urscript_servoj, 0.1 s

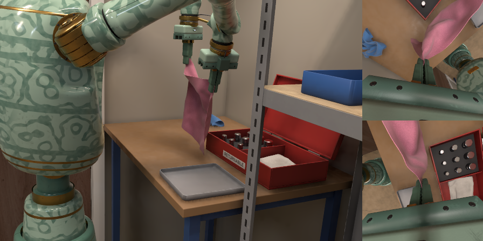R joints 132 30 -129 102 -69 64 -53, 474 -115 245, 2 27 -96, 100 -6 0, 2. L joints 113 23 -91 90 -114 118 -33, 472 82 308, -1 0 -100, -87 -49 0, 2. Torso joints 371. Base. Camera -117 -1179 449, 40 88 -25, 91 -40 5
servoj([2.2971, 0.5286, -2.2545, 1.7768, -1.2032, 1.1138, -0.9337]) # right
rq_move(250) # right
servoj([1.9672, 0.3991, -1.5820, 1.5761, -1.9858, 2.0661, -0.5679]) # left
rq_move(251) # left
set_torso([0.371])
set_base([0.000, 0.000, 0.0000])

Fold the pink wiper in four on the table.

servoj([2.3396, 0.4814, -2.2681, 1.7458, -1.2143, 1.2049, -0.9729]) # right
rq_move(249) # right
servoj([1.9721, 0.4006, -1.5993, 1.5732, -1.9714, 2.0468, -0.7005]) # left
rq_move(255) # left
set_base([0.000, 0.000, -0.0003])
